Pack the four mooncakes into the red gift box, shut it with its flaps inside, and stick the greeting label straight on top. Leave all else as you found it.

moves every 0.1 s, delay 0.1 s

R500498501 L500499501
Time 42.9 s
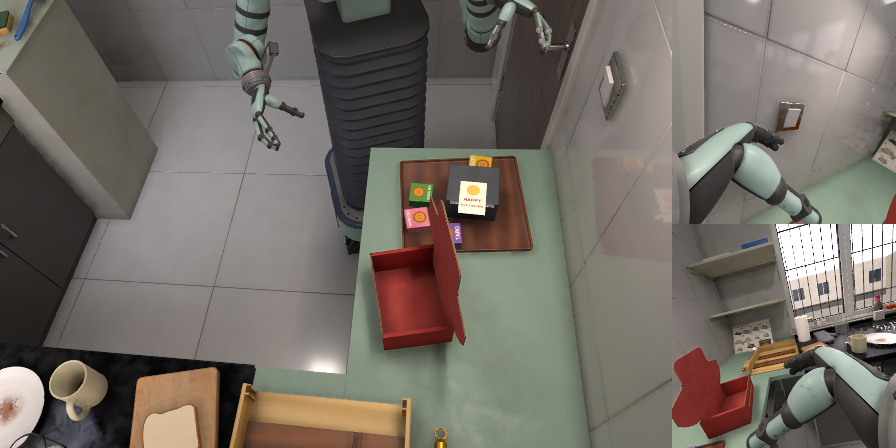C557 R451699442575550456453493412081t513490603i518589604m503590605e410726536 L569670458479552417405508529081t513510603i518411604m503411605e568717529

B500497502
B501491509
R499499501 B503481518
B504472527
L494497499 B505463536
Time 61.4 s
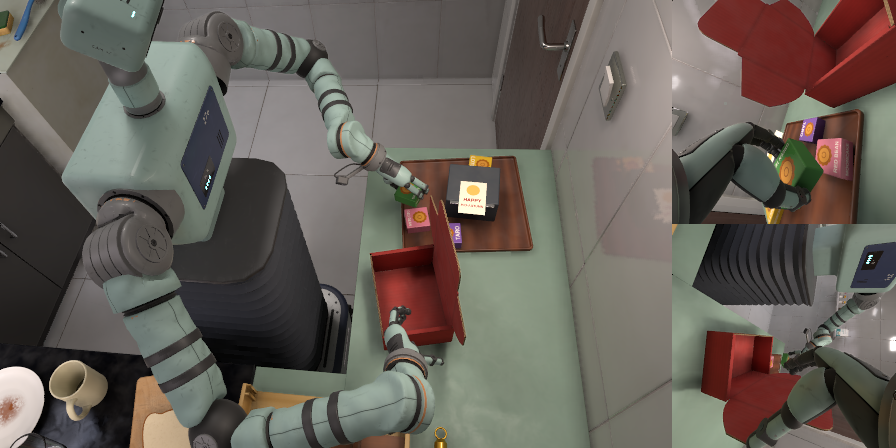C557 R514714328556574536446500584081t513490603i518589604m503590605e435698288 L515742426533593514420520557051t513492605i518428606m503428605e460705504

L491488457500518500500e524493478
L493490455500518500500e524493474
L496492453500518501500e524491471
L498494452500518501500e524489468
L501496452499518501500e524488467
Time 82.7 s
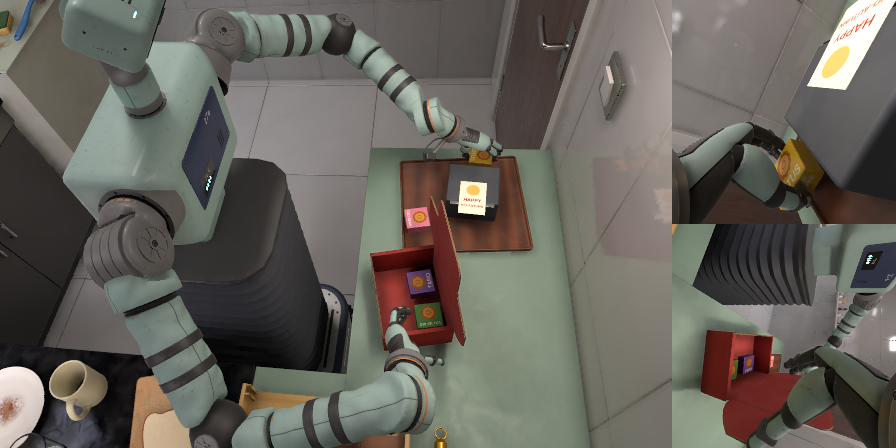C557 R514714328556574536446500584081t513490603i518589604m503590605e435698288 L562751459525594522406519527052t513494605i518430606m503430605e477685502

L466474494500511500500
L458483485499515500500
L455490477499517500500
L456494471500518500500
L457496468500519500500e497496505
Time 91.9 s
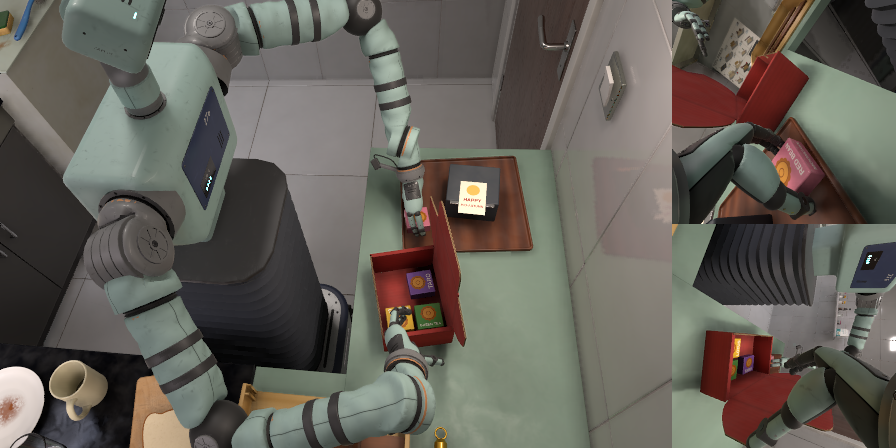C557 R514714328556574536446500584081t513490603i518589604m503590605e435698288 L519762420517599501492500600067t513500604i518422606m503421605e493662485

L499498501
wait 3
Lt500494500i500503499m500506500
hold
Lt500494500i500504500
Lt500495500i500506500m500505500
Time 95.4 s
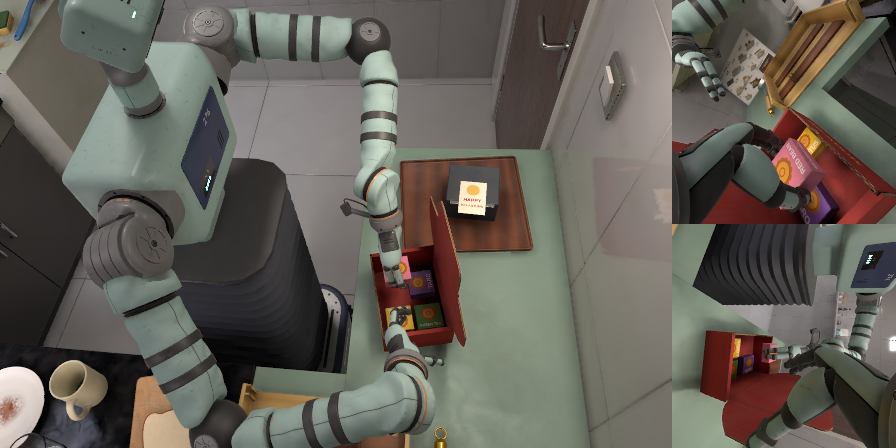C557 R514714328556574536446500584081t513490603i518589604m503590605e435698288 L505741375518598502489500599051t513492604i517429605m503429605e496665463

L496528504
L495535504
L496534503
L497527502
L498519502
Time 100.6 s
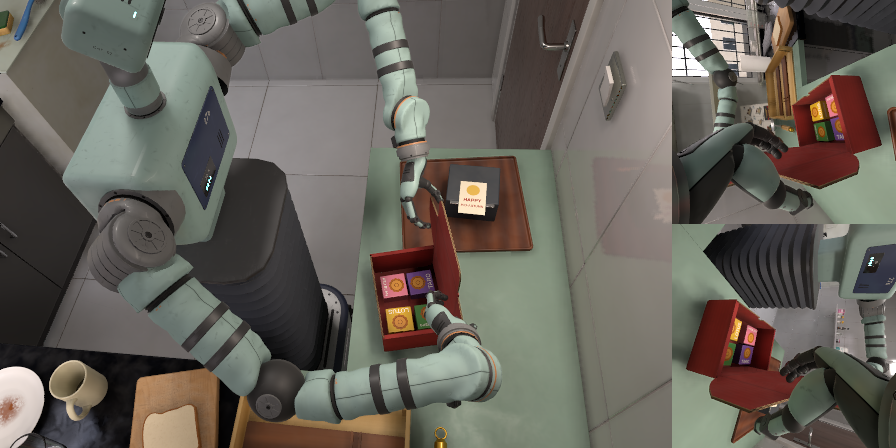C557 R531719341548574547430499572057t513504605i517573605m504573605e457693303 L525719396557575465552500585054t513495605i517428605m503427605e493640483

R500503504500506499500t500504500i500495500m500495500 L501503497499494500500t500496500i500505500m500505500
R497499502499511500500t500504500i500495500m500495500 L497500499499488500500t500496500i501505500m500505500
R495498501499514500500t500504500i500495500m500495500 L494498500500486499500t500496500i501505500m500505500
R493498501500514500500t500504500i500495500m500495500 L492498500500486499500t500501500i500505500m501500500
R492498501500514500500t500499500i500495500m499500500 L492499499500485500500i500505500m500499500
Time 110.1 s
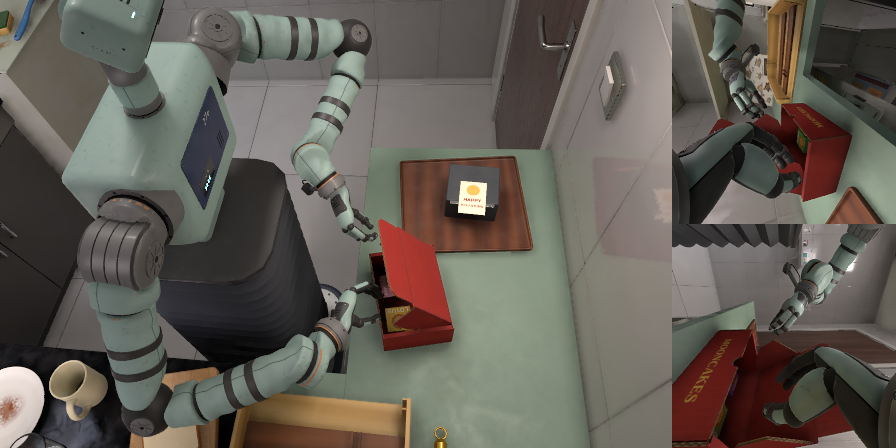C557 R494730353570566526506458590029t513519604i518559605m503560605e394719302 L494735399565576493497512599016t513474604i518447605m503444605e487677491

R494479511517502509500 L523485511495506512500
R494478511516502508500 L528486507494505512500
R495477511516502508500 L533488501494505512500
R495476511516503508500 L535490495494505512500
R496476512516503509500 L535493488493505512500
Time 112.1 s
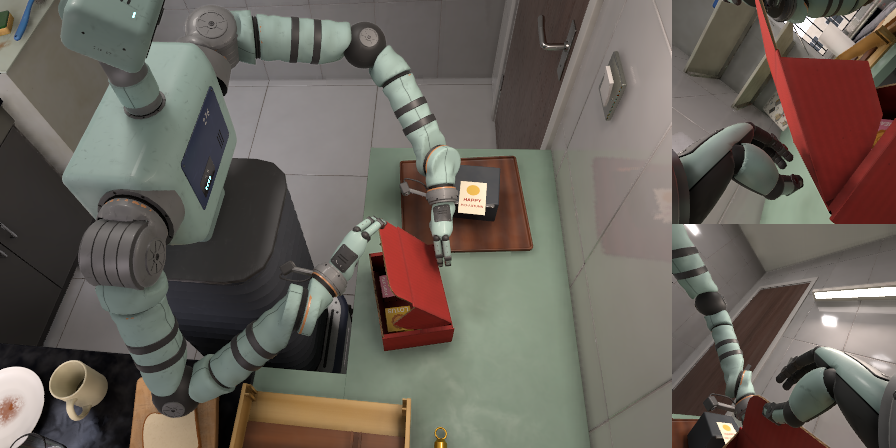C557 R495701375546557568553421530028t513519604i518559605m503559605e403725311 L530741381507588454502546589019t513477605i518445605m503445605e494672471

R507509502497507499500 L498501500
R507511502497509499500t500505500i500495500m500495500 L497500500
R506509502498508499500t500504500i500495500m500495500 L497500500
R504506502498505499500t500504500i500495500m500495500 L498501501
R502504501498503500500t500504500i500495500m500495500 L498502500
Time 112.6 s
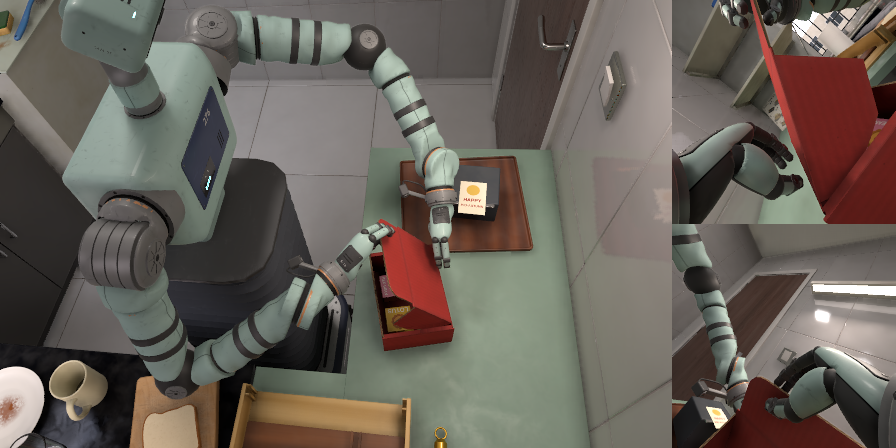C557 R499707376555558559555421526014t513526605i518552605m503552605e400729321 L529742381507588454502546589019t513477605i518445605m503445605e494673471

Rt500504500i500495500m500495500 L498501500
Rt500505500i500495500m500495500 L498500500
R498498500t500505500i500495500m500495500 L498500500
Rt500505500i500494500m500495500 L498501500
R498499501501500498500t500505500i500500499m500496500 L498501500
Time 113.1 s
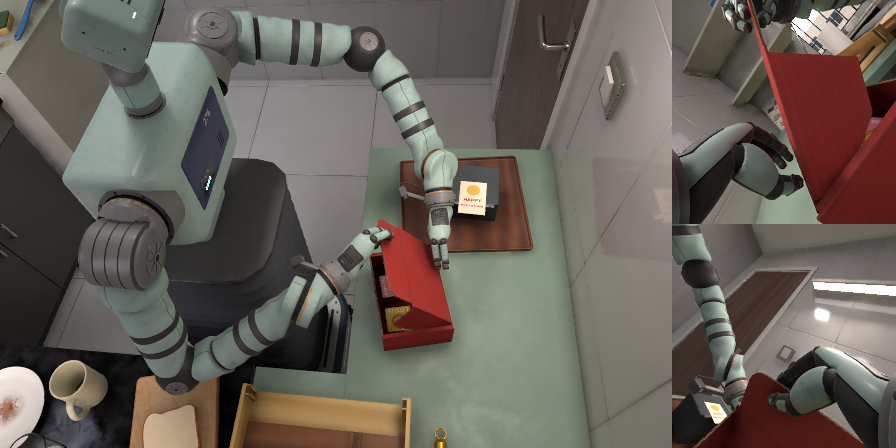C557 R500707375556559558556421526003t513531605i518547606m503545605e400729322 L529743381507588454502546589019t513477605i518445605m503445605e494674470

R496501501503499492500t500507497i500494497m500498498
R492503501506499485500t501515493i499489494m500497497e489490474 L498499501
R492506499507500484500t502520490i499484493m500495496e489491480 L498499500
R495508498506501487500 L498499500
R495507499505501486500t501518492i497484493m501496498
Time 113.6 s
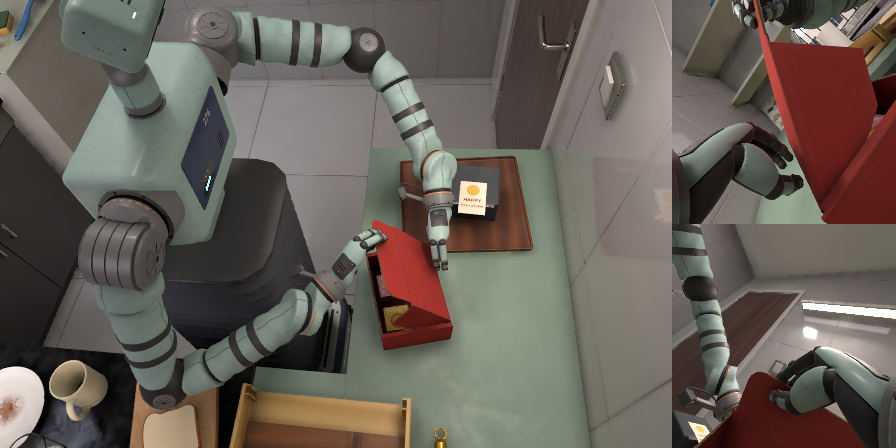C557 R497710375566540564538409517000t516534604i523546605m503542603e394727318 L528744381507588454502546589019t513477605i517445605m503445605e494674470

R494506501506500483500t498518492e487514563 L498499502
R494508502507500481500e497508553
R496509501507500481500e504504543
R497510499506500482500 L499500499
R498512499506500484500i495482492 Li501500501
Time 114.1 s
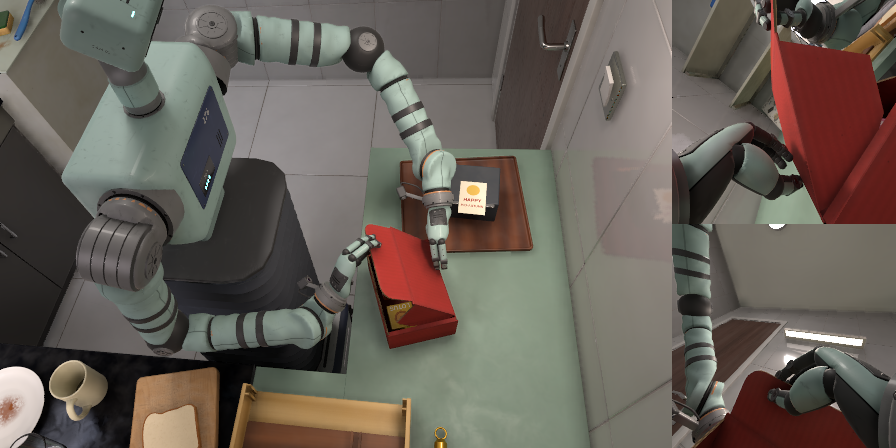C557 R494713375574508567507400503000t516534603i522547606m504542604e390731344 L528744381508588454502546589019t512477605i517445605m503445605e493675470

R499512500504500488500
R500511501 L498500499
R501512501t498514494m500494497
R502512501
R503511501500499500500t497512495m500491496 Li502499500
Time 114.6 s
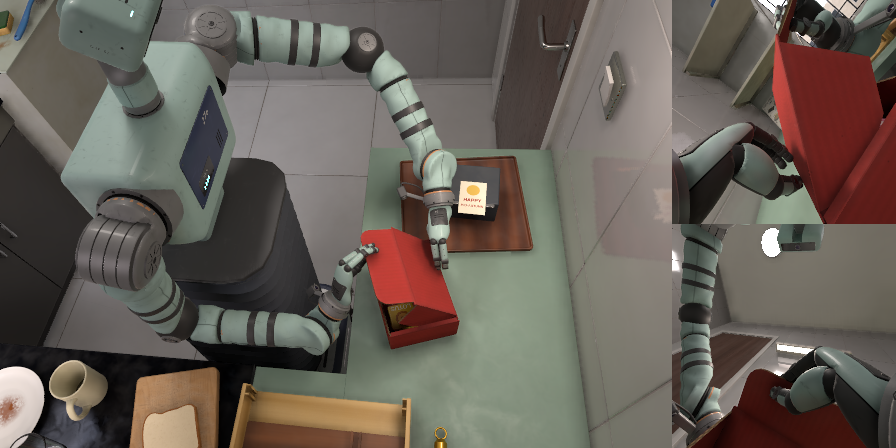C557 R493719374575497566497400499000t516537602i516547606m504546605e393732348 L529744381508588454501546589019t512477605i517445606m503445605e493675470

R504511501
R505511501
R505511501t498515493i501485492m500490495e507501495
R504508501e506501494 Li502500500
Rt499518492i501488494e503501496
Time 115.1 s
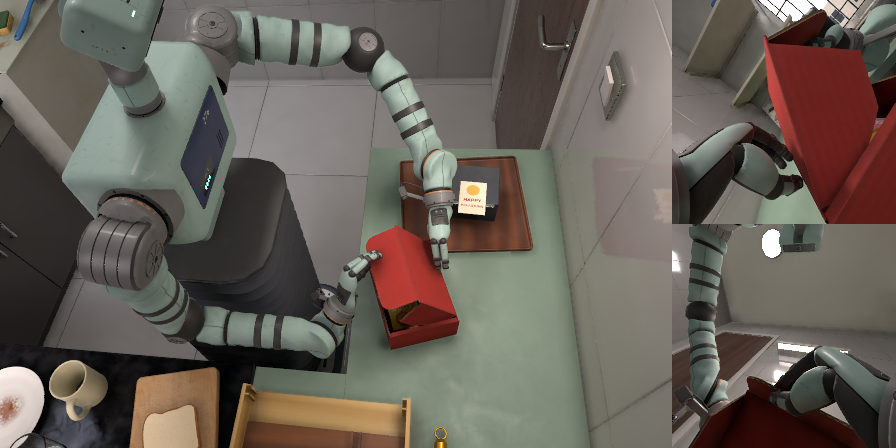C557 R495725375575496567496400498000t513532604i516543604m504546605e395732347 L529744381508588454501546589019t513477605i517444605m503445605e493675471

hold
Rt501519492i500490496 Li502500500
hold
R500502500499497503500t500510497i499495498m500494498 L496501503500498500500
R499504499497491506500t500499500i501499500m500499500 L494501509500493500500
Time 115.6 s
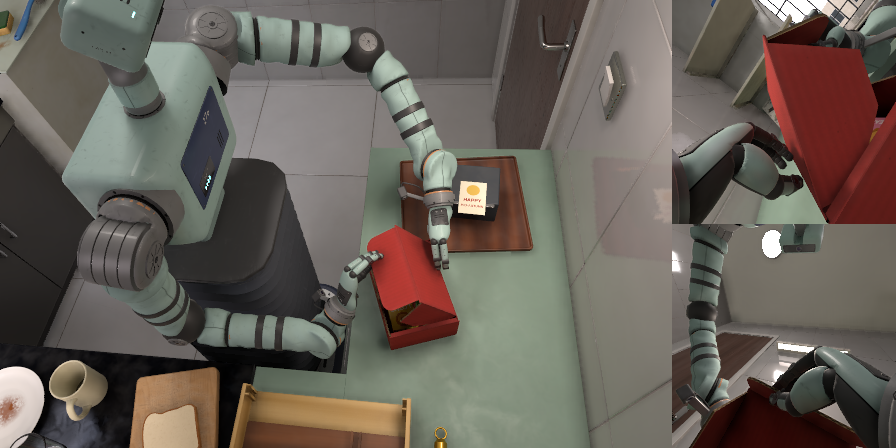C557 R495725375574497568497400499000t512532604i517543604m503547606e396732346 L529744382509588454500547589020t513477605i518443606m503445605e493675472

R498507499495490510500i502500500m500501500 L494499510500492501500i502502500
R497509500493495513500t500499499i501501499 L496498505
R495509500492498515500t501500499i501502499m500500499 L495496501500499500500i501504499
R495510500491499516500t501500499i500503499m500498498 L493494500
R495511500491500517500t501495500i500511501m500503498 L492491499i500503499
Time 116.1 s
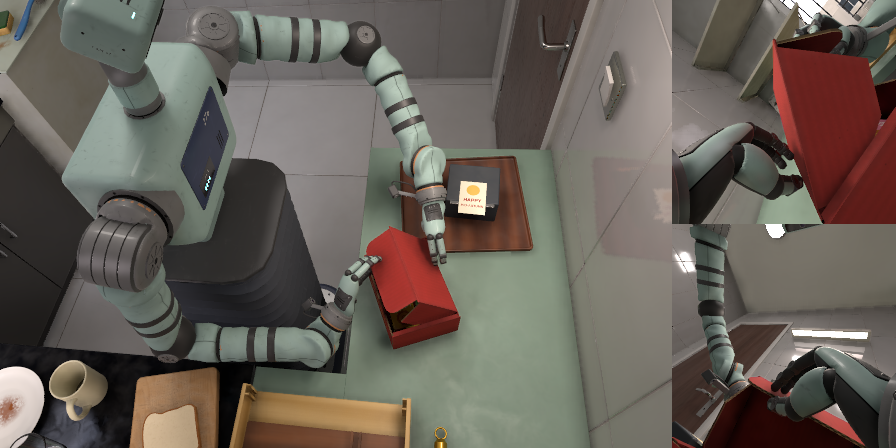C557 R493730374566518573516402509012t511526605i519544604m503555607e392732338 L527743384512588454492547588019t513477605i519444605m503445605e492676477

R495511500491500516500t502489499i500516501m501507497 L490490499
R496512500492499516500t503483498i499520501m501513497e493493473 L489490499
R498512500492499515500t502485499i499515501m501514498e497492469 L488490498t503500500i499499500
R498512500492500514500t500493500i499509500m500512499 L487491497
R499512500493500513500m500508500 L487493498t504500500
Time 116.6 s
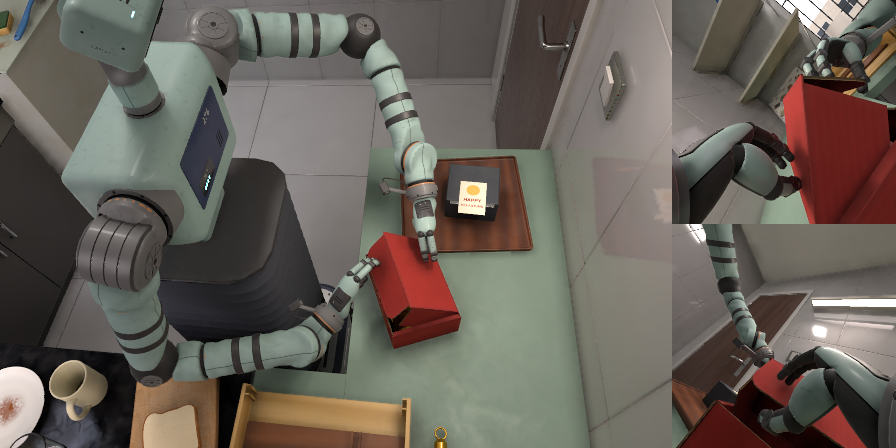C557 R491738373557547567543413525047t514509604i518566605m504569603e387729326 L522738383512588455493546588018t510476604i519446605m503445605e492673481

R499511500494499512500t499502501i500502500 L488496499t505500500
R499510500494499511500i500501500m499503502 L491499499
R499509500495500510500m499501502 L493501499t506501500
R498509499496500508500m499500503 L495502499
R497508499496500506500 L496503499t506501500
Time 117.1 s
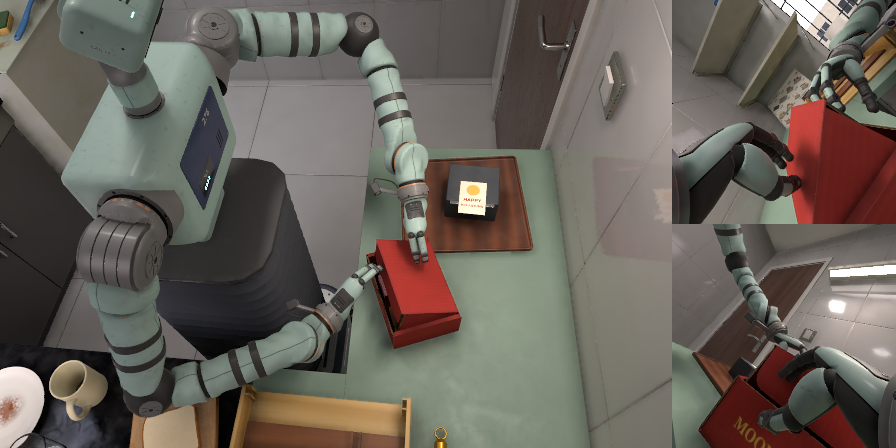C557 R490745372545565561560427534048t513510605i518568605m504572604e391723308 L517737382512588455493546588018t512475604i518445605m503445605e491674482

R496508500m499500502 L496503500t505502501
R497507501499499503500m499500501 L497503500t505502501
R498506501499499503500m499500501 L497503501t505502501
R499504501 L498502501
R499501501499500501500m499501500 Lt505503501
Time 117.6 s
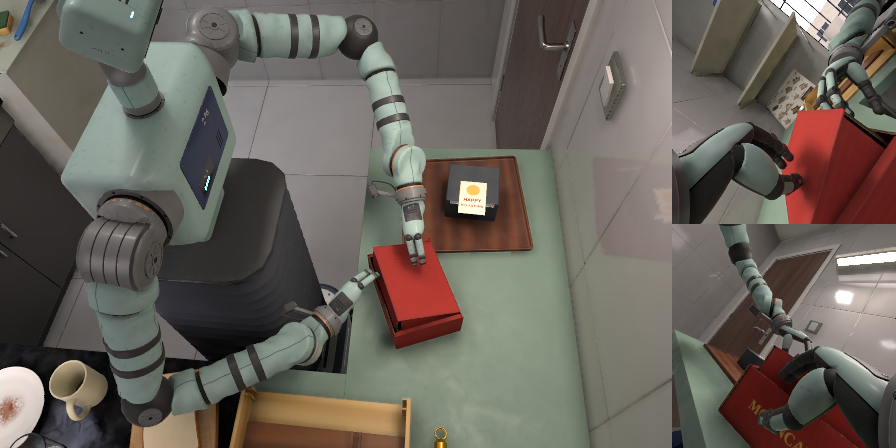C557 R488749371542569559563431536046t513510605i518568605m504569606e392721306 L516739382512588455493546588017t513475604i518445605m503445605e491675482

Rm499502500 L499501500t504504501
hold
Lt503504501
R497497500 L499502501500499500500
R489493499 L499504503500496500500t502504501
R488486495499499501500 L499505504500496500500t501505501
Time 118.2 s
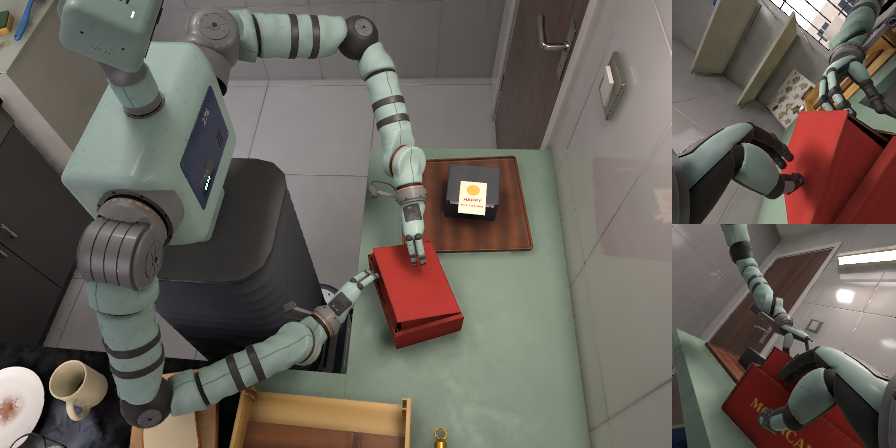C557 R487748371542570558563432536047t513510605i518569605m503569606e390720304 L516739382513588455492546588017t515475604i518445605m503445605e490677483

R496477489498498503500m501499499e516472457 L497505502500498500500
R509470484498496506500e543453440 L496507501t499506501
R522467478497494509500e560438440 L497508500t499506501
R532466475496494509500e558439458 L499507500t499507501
R537468479497495509500e547456478 L498506501t498506501
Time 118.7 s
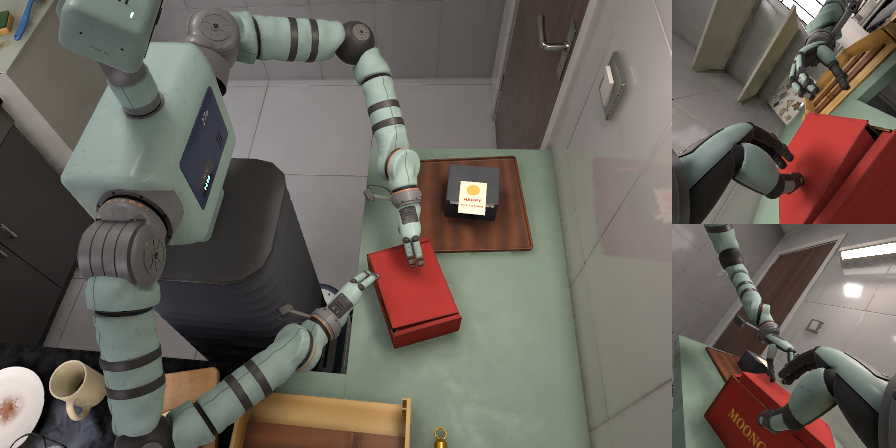C557 R491735362530576557567440544047t513510605i518569605m504569605e413694279 L515743382514588455489546588018t515476605i518445605m503445605e488681484

R533473486497496507500e534475492 L498503501
R524481491498497505500e523487498 L498503502t498505501
R514488494499498503500e513494500 L499503501t498506501
R506494498e506499501
R501498500e502501501
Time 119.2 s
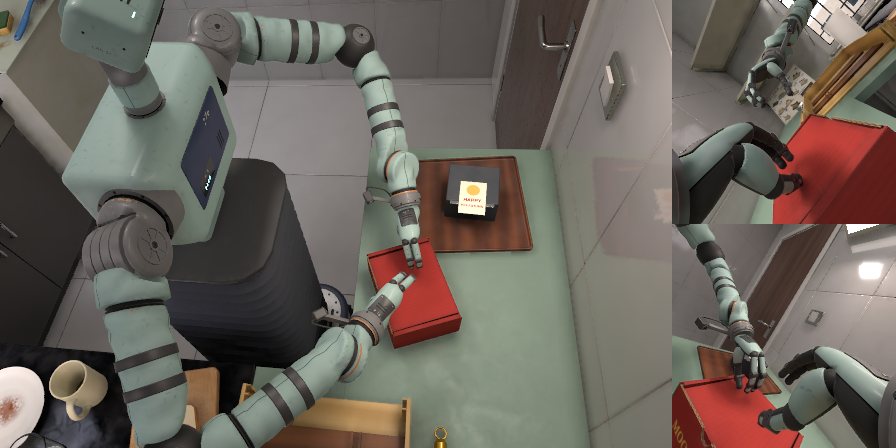C557 R504725356519581555570449550047t513510605i518569605m504569605e424686277 L514744382514588455489546588017t513475604i518445605m503445605e488682484

Re500501501
Lt499508501
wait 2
Lt499508502
R500499501 Lt499509502
hold
R500499500
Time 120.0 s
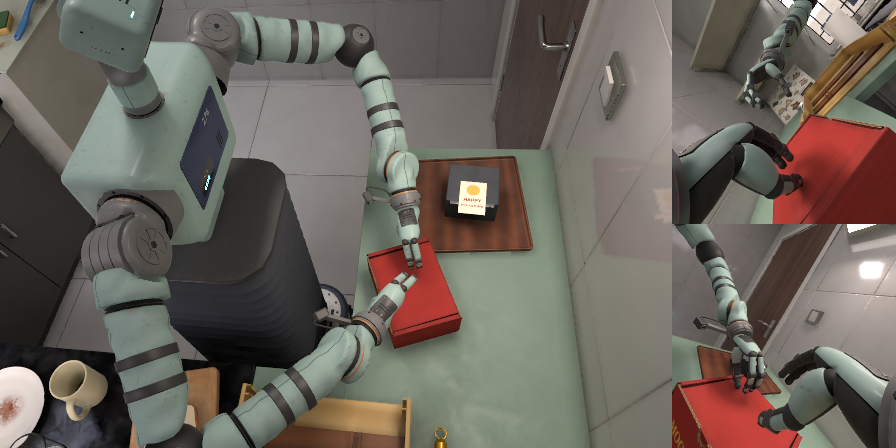C557 R505725356519581555570449550047t513510605i518569605m504569605e424687277 L514744382514588455489546588017t513475604i518445605m503445605e488682484

hold
hold
R500499501 Lt499510501
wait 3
Lt499510501e497507501
hold
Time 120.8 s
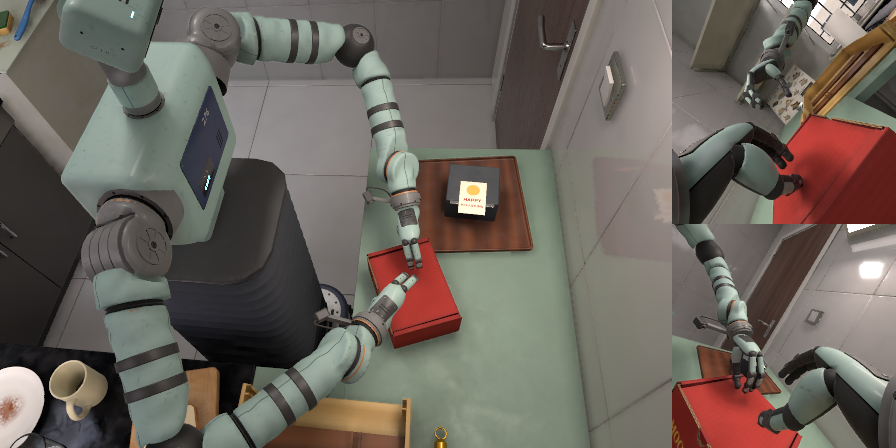C557 R505725356519581555570449550047t513510605i518569605m504569605e424687278 L514744382514588455489546588018t513476604i518445605m503445605e488682484

L500501501
R501498500 L500492501
R502498500499500501500 L500485501499499500500t499510501
R502497500 L500485502497494499500t500501500e498499508
R502496499500499501500 L500491505495489497500t501494499e492511512
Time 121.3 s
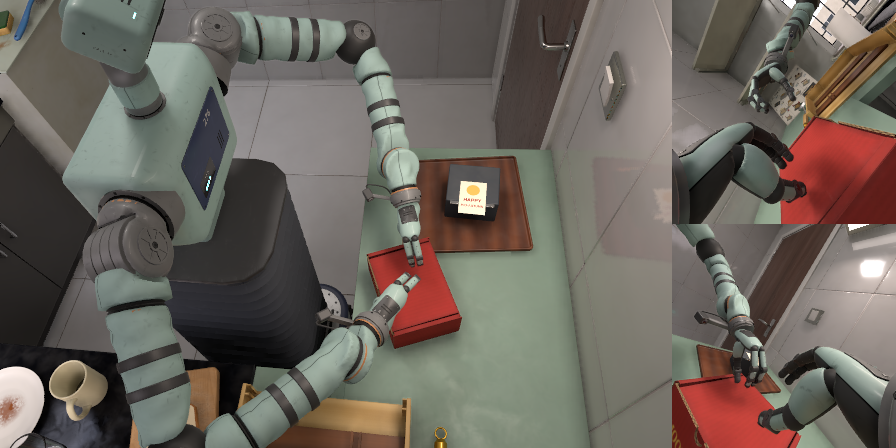C557 R506725356518582555570450551047t513510605i518569605m504569605e425686277 L515740382515588455488547587027t512485605i518445605m503445605e489680485

R503495499500499501500 L502494508493486496500t501492499
R505495499499499501500 L504497510492485496500
R506495498499499501500 L506498513492484497500
R506495497499499501500 L508499515492484497500
R507494497499499502500 L509500515492484496500
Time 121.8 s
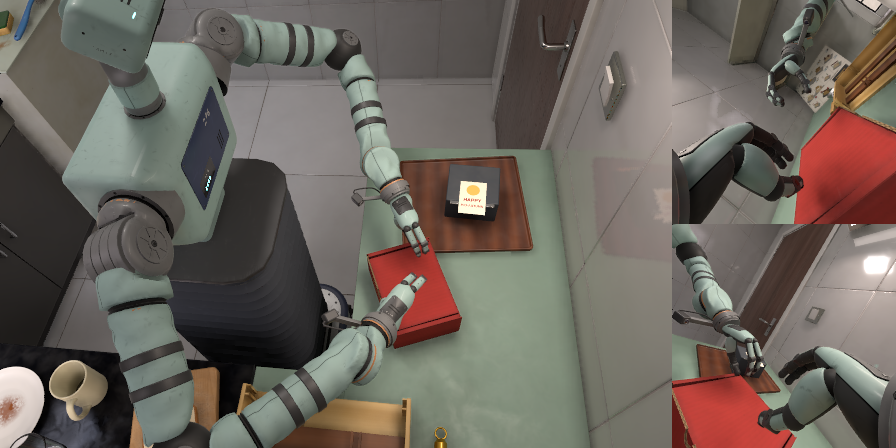C557 R509724355516582554570452552047t513510605i518569605m504569605e427685278 L518738387533581451468559575019t513477604i518445605m503445605e480691493

R508494497499499502500 L509501516493484496500
R509494497499499502500 L510501516493484496500
R509493496499499502500 L510501515492484496500e470530500
R510493496499499502500 L510502516492484496500
R510492496499499502500 L510503515492484496500
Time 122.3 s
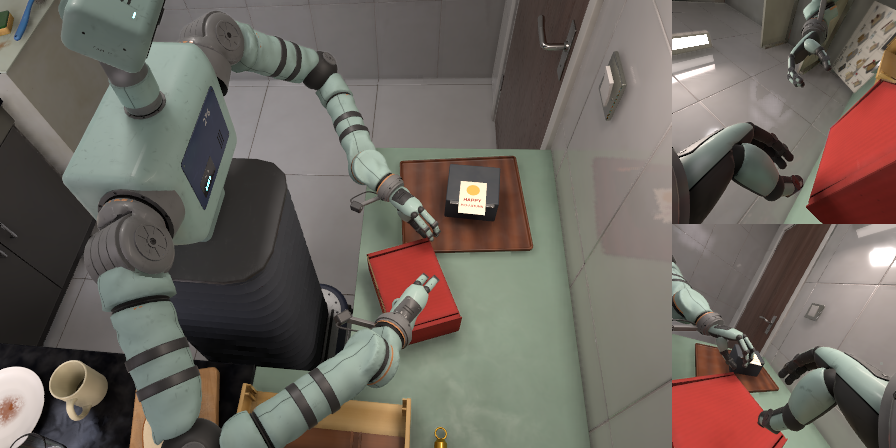C557 R514721353511584553571456555047t513510605i518569605m504569605e431684279 L524739396553571453454570554019t513477604i518445605m503445605e464707496

R509493496499499502500 L510504515492484496500
R509493496499499502500 L509505514492484496500
R508493497499499502500 L509506514493484496500e476520484
R507494497499499502500 L509506514493484496500e480516483
R507495497 L509506513492484497500e482515481
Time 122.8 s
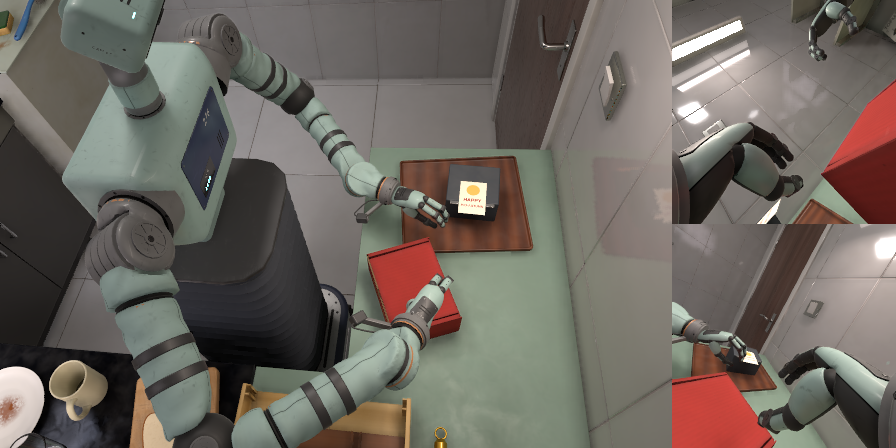C557 R519718350507585552571460557047t513510605i518569605m504569605e436682280 L530742405571560463447580528019t513477604i518445605m503445605e448721490

R506495498500499501500 L509506513492484497500
R505495498499499501500 L509507513493484496500
R504495498 L509507513493484496500
R503497499499500501500 L508507512493485497500
R503497500 L507506511493486497500
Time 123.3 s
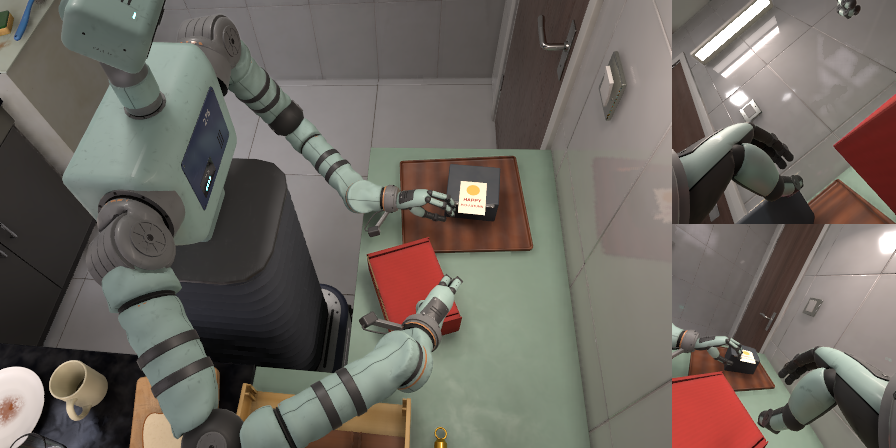C557 R522716349504586551572462559047t513510605i518569605m504569605e440681281 L536746413584550480448586498019t513477604i518445605m503445605e440728477

R502497500500499500500 L505504508495489498500
R501497500 L503502506497493499500
hold
R499498501
hold
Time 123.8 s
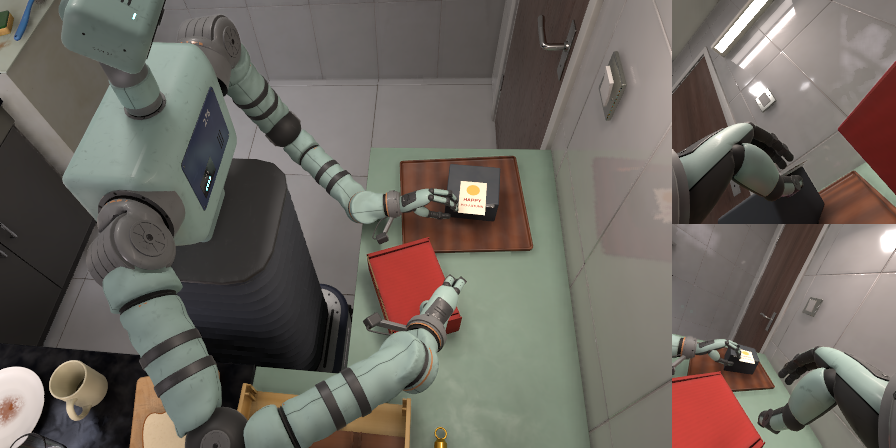C557 R523716348503586551571462559047t513510605i518569605m504569605e441681282 L538748416587547487451586488019t513477604i518445605m503445605e439729472

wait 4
R498498502
hold
R499498501
hold
Lt500501500i500499500
L504499501t500496500i500503500m500505500
L511498502
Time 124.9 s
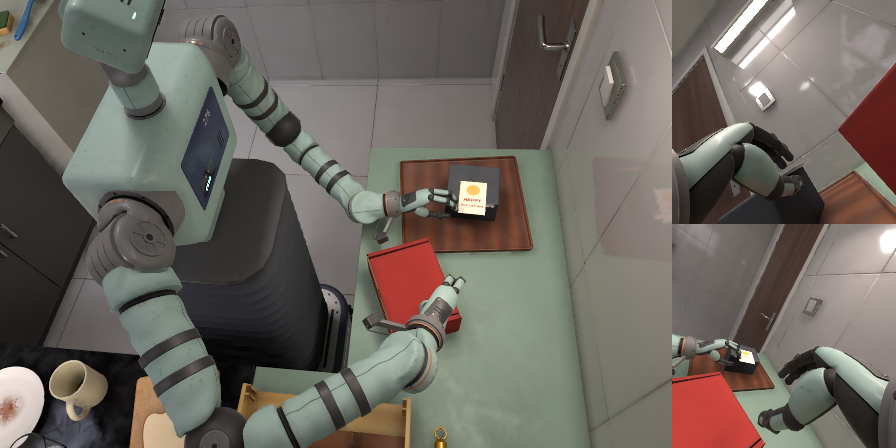C557 R523715348503586551571462559047t513510605i518569605m504569605e441681282 L539748416587547487451586488019t513477604i518445605m503446605e440729471

L514498502500499499500
L515498502t500496500i500503500m500505500
L510499502t500496500i500503500m500505500
L504499502i500503500m500505500
Lt500496500i500504500m500500499
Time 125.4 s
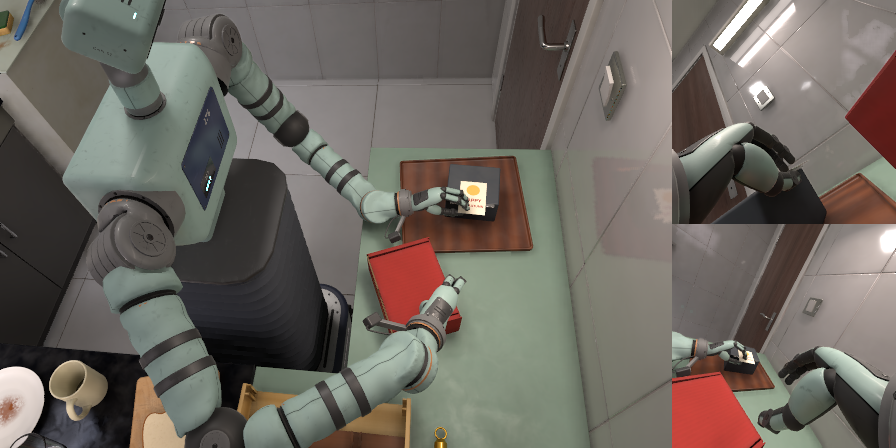C557 R523715348503586551571462559047t513510605i518569605m504569605e441681282 L545748416588546487452587488007t513471604i518450605m503452606e445727470

Lt500496500m500499499
Lt500496500i500504500
Lt500496500i500504500
Lt500496500i500504500
Lt500498500
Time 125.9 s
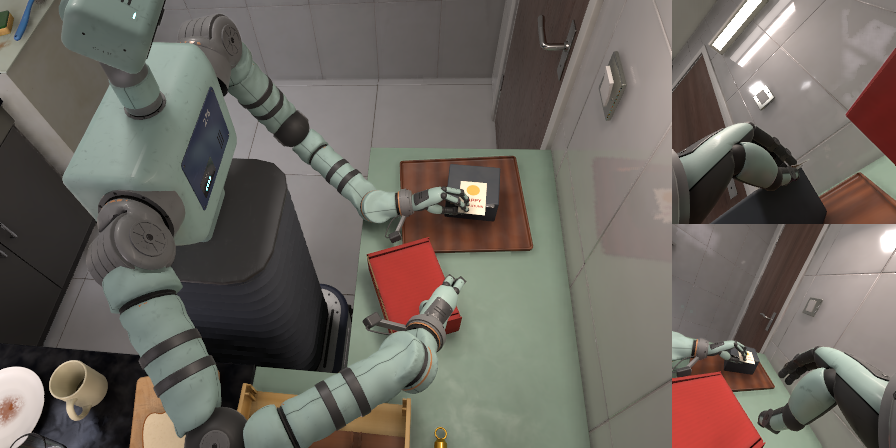C557 R523715348503586551571462559047t513510605i518569605m504569605e441681282 L545748417588547487452587488001t513467605i518455605m503451605e445727470

Lt501491497i499505498m500503499
Lt502483492i498511495m500506498
L499497501t502478489i498514493m500508497
L499492502t502481490i499514493
L499487504t503481490i499516492m501509496
